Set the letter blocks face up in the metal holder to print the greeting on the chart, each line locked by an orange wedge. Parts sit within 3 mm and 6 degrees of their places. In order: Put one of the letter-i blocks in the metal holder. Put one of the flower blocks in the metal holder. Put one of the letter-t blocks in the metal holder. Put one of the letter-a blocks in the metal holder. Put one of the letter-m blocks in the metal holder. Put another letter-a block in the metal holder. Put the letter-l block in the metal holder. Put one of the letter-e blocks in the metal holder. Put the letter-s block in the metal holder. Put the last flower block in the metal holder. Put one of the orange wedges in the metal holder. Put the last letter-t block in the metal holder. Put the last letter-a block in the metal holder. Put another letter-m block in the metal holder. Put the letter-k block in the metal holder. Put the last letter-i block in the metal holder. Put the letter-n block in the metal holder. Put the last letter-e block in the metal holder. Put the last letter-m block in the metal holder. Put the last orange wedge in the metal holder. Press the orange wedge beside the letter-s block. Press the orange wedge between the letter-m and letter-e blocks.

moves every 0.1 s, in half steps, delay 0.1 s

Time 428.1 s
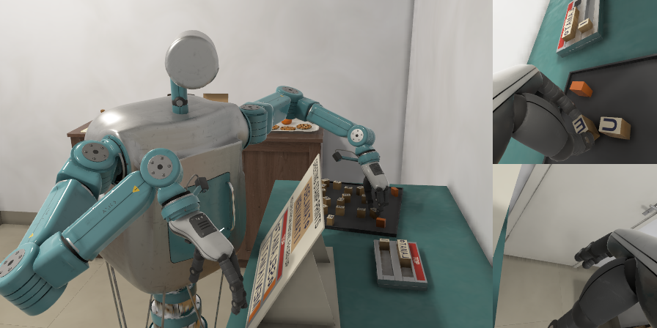C519 R489618433500600500571500429096t515488623i521606624m504606625e414609429 L597653589500600501461499592009t515469624i515436625m506456571e537585655

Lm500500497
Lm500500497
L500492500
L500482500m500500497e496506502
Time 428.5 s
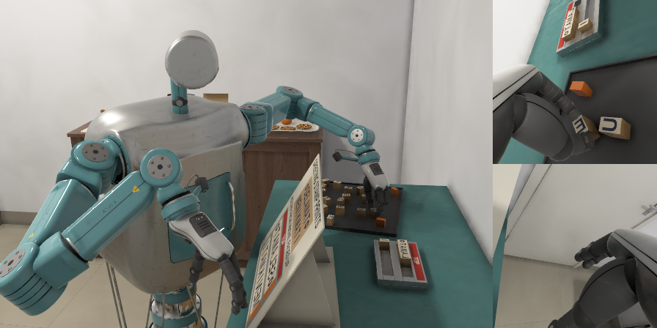C519 R489618433500600500571500429096t515488623i521606624m504606625e414609429 L597653589500600501461499592009t515470624i515436625m506456567e537585655

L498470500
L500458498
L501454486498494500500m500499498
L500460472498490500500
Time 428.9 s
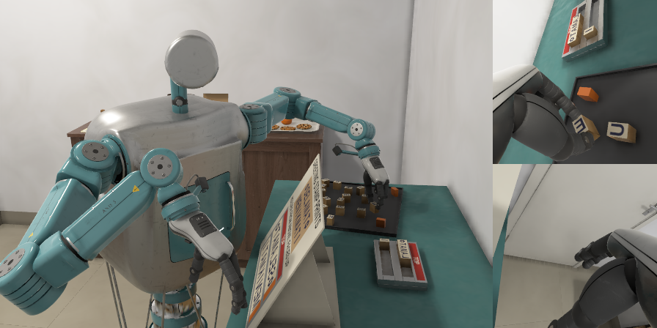C519 R489618433500600500571500429096t515488623i521606624m504606625e413608429 L596647589500600501461499592009t515470624i515436625m506456564e535585656

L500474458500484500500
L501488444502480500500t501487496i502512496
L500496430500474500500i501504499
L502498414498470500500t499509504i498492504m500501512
